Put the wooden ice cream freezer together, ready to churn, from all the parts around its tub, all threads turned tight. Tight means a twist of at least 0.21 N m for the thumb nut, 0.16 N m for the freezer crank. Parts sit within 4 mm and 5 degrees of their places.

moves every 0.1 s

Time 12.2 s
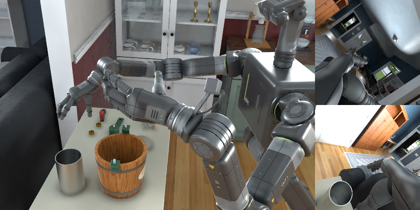C530 R433661496478596485423473442096t515488623i523606624m506606625r490540566l479539560e526638560 L494575403467484593593511535096t515512623i521394624m504394625r487393622l472396602e565657378

R504500497
hold
hold
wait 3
R502498502
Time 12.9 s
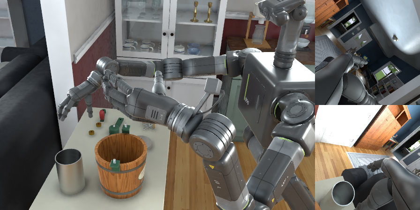C530 R433661495479597484423474441096t515488623i523606624m506606625r490540566l479539560e526637559 L494575403467484593593511535096t515512623i521394624m504394625r487393622l472396602e565657378

hold
hold
hold
R501507501t500504501i500493501m500496500
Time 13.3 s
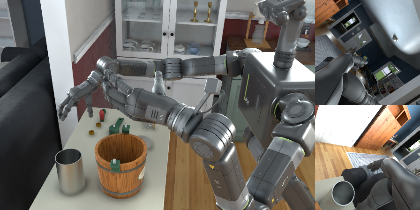C530 R433661496479597484423474441096t515488623i523605624m506606625r490540566l479539560e526637559 L494575403467484593593511535096t515512623i521394624m504394625r487393622l472396602e565657378

R501515501t500509501i500488501m500491500
R501521501t500511501i500486501m500488500
R501521501t500513500i501488500m500488500
R502521501t500512500i501489500m500488500
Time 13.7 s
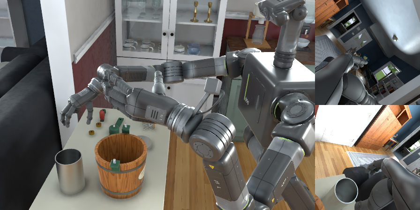C530 R433670496480597484423474441072t515503624i524587626m506592625r490540566l479539560e527641559 L494575403467484593593511535096t515512623i521394624m504394625r487393622l472396602e565657378

R502522502t500512500i500489500m500488500
R501521502t500513500i500489500m500488500
R501522501t500512500i500488500m500488500
R501522501t500510500i500494500m501488500
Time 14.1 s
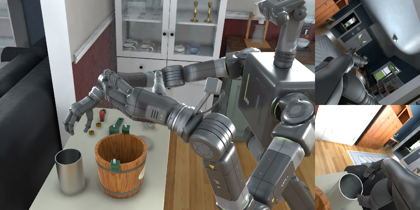C530 R433679496480597484423474441041t515518624i524573626m506576625r490540566l479539560e528646558 L494575403467484593593511535096t515512623i521394624m504394625r487393622l472396602e565657378

R501522501t500508500i500494500m501495500
R501521502500501500500t500502500i500497500m500495500
R501521502t500503500
R502521501t500504499i499497499m500496499r500500499l500500499
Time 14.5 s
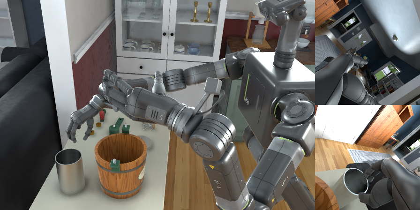C530 R433688496480597484423474442031t515523624i524569626m506569625r490540566l479539560e529650557 L494575403467484593593511535096t515512623i521394624m504394625r487393622l472396602e565657378

R502518500t500501500i500500499m500499500r500500499l500500499
R501511501t500501500i500501500r500501500l500501500
Rt500499500l500500501
hold
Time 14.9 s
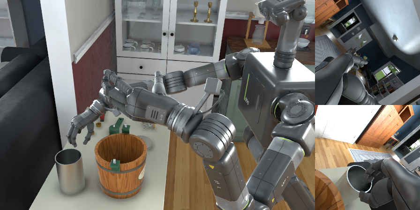C530 R433693496480597484423474442030t515524624i524570625m506569625r490541566l479539560e530652555 L494575403467484593593511535096t515512623i521394624m504394625r487393622l472396602e565657378

hold
R502508500r500499500
R502518499
R501527499500499501500
R501528499
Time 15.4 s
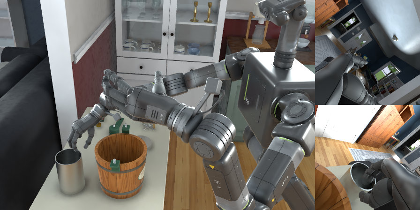C530 R434699495479597484423474442030t515524624i524570625m506569625r490540566l479539560e531654553 L494575403467484593593511535096t515512623i521394624m504394625r487393622l472396602e565657378

R501524500
R502517501
R501508501
R501502501
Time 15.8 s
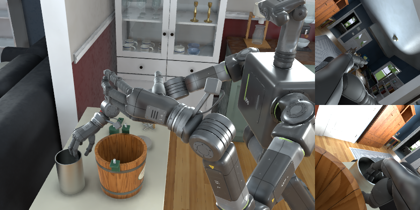C530 R434707495479596484423474441030t515524624i524570625m506569625r490540566l479539560e531657550 L494575403467484593593511535096t515512623i521394624m504394625r487393622l472396602e565657378

hold
hold
Rt500504500i500495500m500495500
hold
Ri500495500m500495500
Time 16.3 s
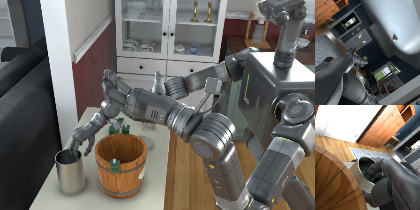C530 R433707495479596484423474441024t515527624i524566625m506565625r490540566l479539560e531657550 L494575403467484593593511535096t515512623i521394624m504394625r487393622l472396602e565657378

Rt500503500i500495500m500495500
Rt500503500i500495500m500495500
Rt500503501i500495500m500494500
Rt500503501i500495500m500494500
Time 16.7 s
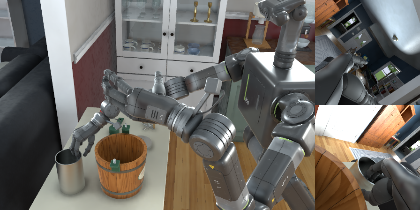C530 R433707495479596484423474441015t515530624i524561626m506560626r490540566l479539560e531657550 L494575403467484593593511535096t515512623i521394624m504394625r487393622l472396602e565657378

Rt500504500i500494500m500494500
Rt500506500i500494500m500494500
Rt499506499i500494499m500500499
Rt499506500m500501499
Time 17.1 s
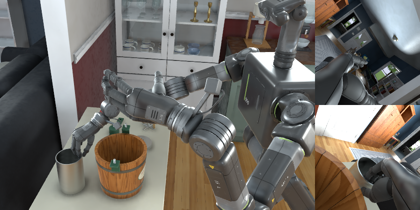C530 R433707495479596484423474441002t515536625i524554626m506554626r490540566l479539560e531657550 L494575403467484593593511535096t515512623i521394624m504394625r487393622l472396602e565657378

Rt500505500i500499500
Rt500501500i499499500m500499500
Rt501508497i498494498m499494498r500501498l500500498
Rt502517492i497489495m499490495r500500497l501500497
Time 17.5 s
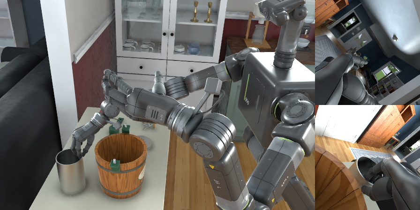C530 R433707495479596484423474441000t515539624i524553626m506554625r490540565l478539559e531657550 L494575403467484593593511535096t515512623i521394624m504394625r487393622l472396602e565657378

Rt502519492i497488495m499490495r500500497
Rt502515494i498492496m500493496r500500497l501501497
Ri498492497r500500497
Rr500500497l500500498
Rr500500497l500500498
hold
Rr500501497l500501498
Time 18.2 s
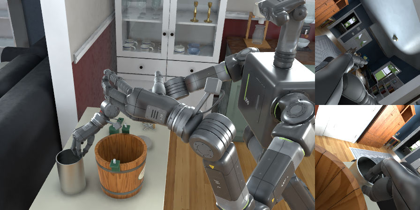C530 R434707495479596484423474441000t515540624i523552625m507553625r490540559l479540554e531657550 L494575403467484593593511535096t515512623i521394624m504394625r487393622l472396602e565657378

hold
hold
R501487501r499501499l500501498e497493506
R501474501
R501458501500502500500t502515494i498491496r500501499
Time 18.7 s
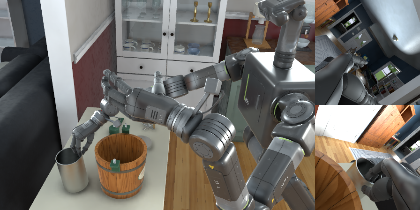C530 R433703495479597484423474441000t515539624i523552625m507554625r490542557l478541551e531655553 L494575402467484593593511535096t515512623i521394624m504394625r487393622l472396602e565657378

R502449500500503500500t502518493i498490496m499491496r500501499
R501440500500504501500t503520491i498490495m498489494r500502499
R502441501500504500500t504521491m498488494
R502442500500504500500
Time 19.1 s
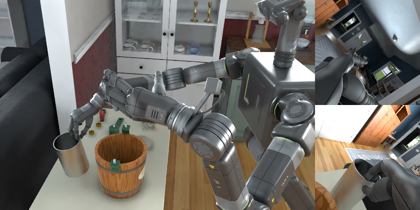C530 R434682495478597486420474445000t514540623i524552625m505555625r490543556l478541551e529647558 L494575403467484593593511535096t515512623i521394624m504394625r487393622l472396602e565657378

R502443501499504500500i497489496
R506443500499504501500e495476507
R513445501500504501500e497477511
R524450500500505500500e500482516
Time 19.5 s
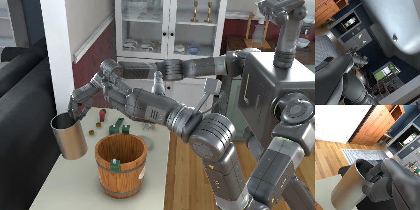C530 R436660495477596487417474450000t514540623i523552625m505554625r490543556l478541551e526638561 L494575403467484593593511535096t515512623i521394624m504394625r487393622l472396602e566657378

R535458500500505500500
R544468500500505500500
R550475500500505500500
R554483500499504500500
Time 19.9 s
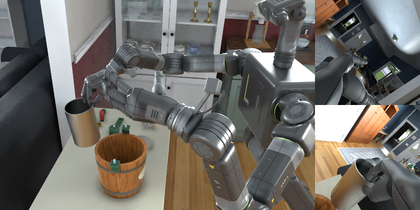C530 R452646495476597489414474456000t514540624i523552625m505554625r490543556l478541551e528635570 L494575403467484593593511535096t515512623i521394624m504394625r487393622l472396602e565657378

R555487499499504500500
R555489499500504500500
R552491499500504500500e506498513
R541500500500503499500
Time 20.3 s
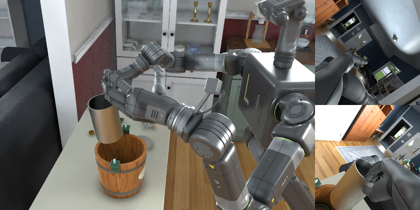C530 R473642495475596490412473462000t514540624i523552625m505554625r490543556l478541551e531636577 L494575403467484593593511535096t515512623i521394624m504394625r487393622l472396602e565657378

R530508500500503499500
R517512501
R508510501
R503508501
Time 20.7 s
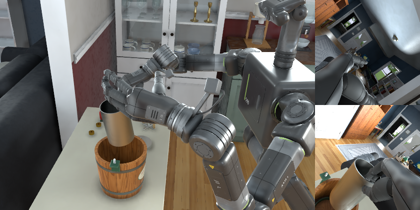C530 R482646496475597491410474464000t514540624i523552625m505554625r490543556l478541551e533638579 L494575403467484593593511535096t515512623i521394624m504394625r487393622l472396602e565657378

R502508501
R502507501
R502506501
R501503501
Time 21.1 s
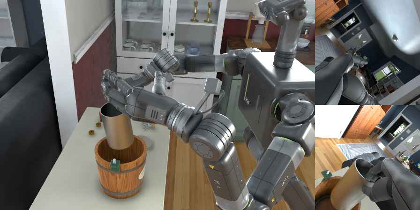C530 R482650495476597491410474464000t514540624i523552625m505554625r490543556l478541551e534641580 L494575403467484593593511535096t515512623i521394624m504394625r487393622l472396602e565657378

hold
hold
R501498501
hold
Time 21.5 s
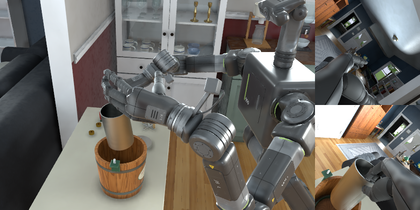C530 R482650495476597491410474464000t514540624i523552625m505554625r490543556l478541551e534641580 L494575403467484593593511535096t515512623i521394624m504394625r487393622l472396602e565657378

R502503501
R501511500t503520492i498489495
R501523500500500501500
R501534500
